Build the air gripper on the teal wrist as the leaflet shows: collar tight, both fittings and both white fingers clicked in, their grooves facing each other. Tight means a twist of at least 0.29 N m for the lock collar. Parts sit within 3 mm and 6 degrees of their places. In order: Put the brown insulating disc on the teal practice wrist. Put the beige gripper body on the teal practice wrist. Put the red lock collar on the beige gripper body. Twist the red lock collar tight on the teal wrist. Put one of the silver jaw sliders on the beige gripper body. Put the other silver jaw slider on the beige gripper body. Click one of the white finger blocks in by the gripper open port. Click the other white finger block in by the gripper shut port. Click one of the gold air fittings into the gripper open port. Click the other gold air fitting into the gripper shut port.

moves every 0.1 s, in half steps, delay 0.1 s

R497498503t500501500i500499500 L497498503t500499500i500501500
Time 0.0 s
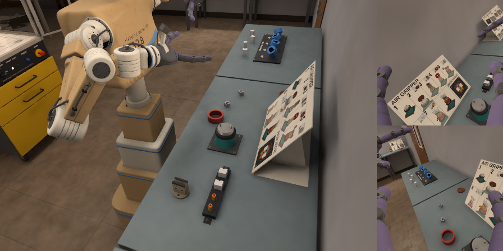C540 R495586452569517570565528429126t500426646i500574647e406611396 L513574505541509409413534464126t500575646i500426647e517570613

Rt500512500i500488500 L508508506504498504500t500488500i500512500
L527526513513496510500t500488500i500512500
R499496504t500510499i500490499 L544544521524492518500t500490500i500511500
R499496504t500507499i500490499 L557556531537486528500t500493500i500511500
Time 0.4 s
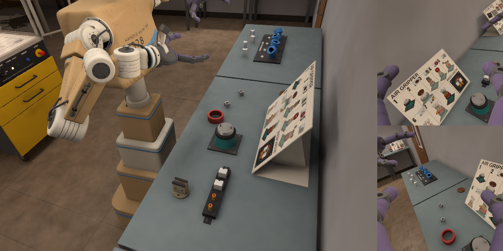C540 R495586452569517570565529429107t500438646i500561647e406611396 L518579507543520412412531464107t500562646i500439647e517570615

Rt500506500i500489500 L562560540542482534500t500494500i500511500
Rt500505500i500488500 L561562547545478537500t500495500i500511500
Rt500506500i500488500 L556560551542476534500t500494500i500510500e490454490
Rt500507500i500488500 L552560555540474531500t500493500i500504500e486446491
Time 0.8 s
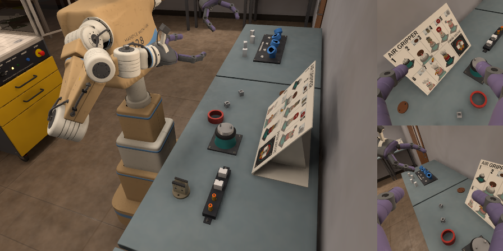C540 R495586452569517570565529429088t500445646i500549647e406611396 L530592515545552427411521461089t500556647i500450647e515564616

Rt500508500i500488500 L551560559534474528500t500492500i500504500e487460496
Rt500508500i500488500 L548562562528474525500i500500499e492476497
Rt500508500i500488500 L544564567521472521500t500494500i500517498e496492504
Rt500508500i500495500 L538566567514474517500t500499500i500502500e500508511
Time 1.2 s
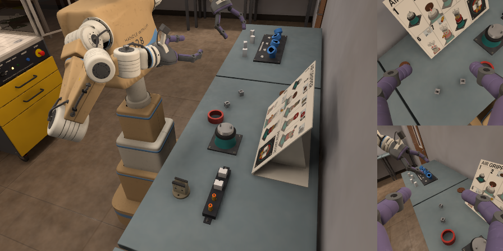C540 R495586452569517570565529429063t500455646i500535647e406611396 L541606527543575450415514449075t500547647i500455646e513556615

Rt500510500i500495500 L531570568511476514500t500499499
Rt500512500 L527572567511476511500
Rt500501500 L520574565511476511500t500499500i500497500
Rt500510498i500482495 L511578562511478511500e504522510
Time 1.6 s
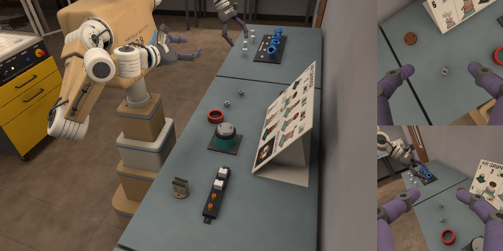C540 R495586452569517570565528429045t500467646i500529647e406611396 L548622541543583464425511435071t500545646i500457647e513560619

Rt500505500i500499500 L504582561513478510500e504518504
Rt500511498i500488497 L499584555513480510500e507522496
Rt500500501i500508502 L491576545513482510500
Rt500498501 L487568535513486507500
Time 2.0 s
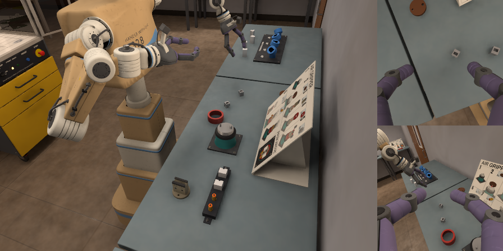C540 R495586452569517570565529429027t500475645i500519645e406611396 L548640553540589478434511425071t500545646i500456647e514564620

L490544524510492504500
L493518513504496501500
hold
hold
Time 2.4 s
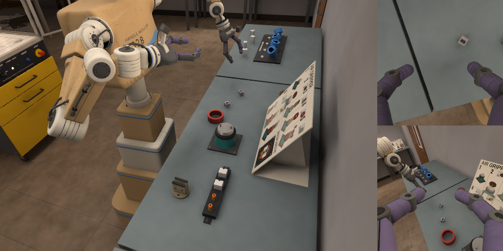C540 R495586452569517570565529429039t500472646i500527647e406611396 L547648557539591485438513422071t500545646i500456647e516568618

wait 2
R497496503 L499496501
R496494504 L497494503
hold
R496496504
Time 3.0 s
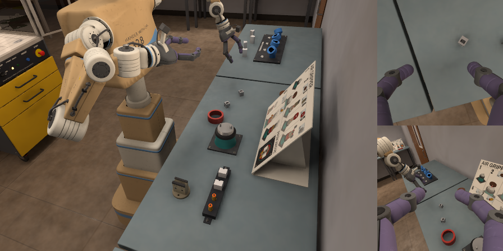C540 R495585452569517570565528429039t500472646i500528647e406611396 L547647557539591485438513422071t500545646i500456647e516568618

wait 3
R499498504
R500500508503500503500
R503504514504498507500
R508506520507496513500
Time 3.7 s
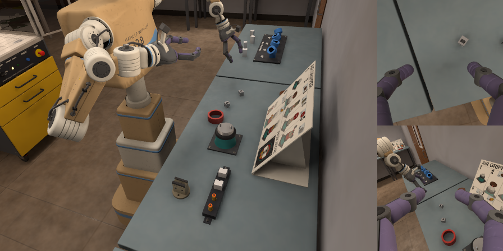C540 R495585452569517570564529429039t500472646i500528647e407611396 L547647557539591485438513422071t500545646i500456647e516568618

R511508525508496514500
R513512533510496518500
R513516538510496524500
R514518542511496528500
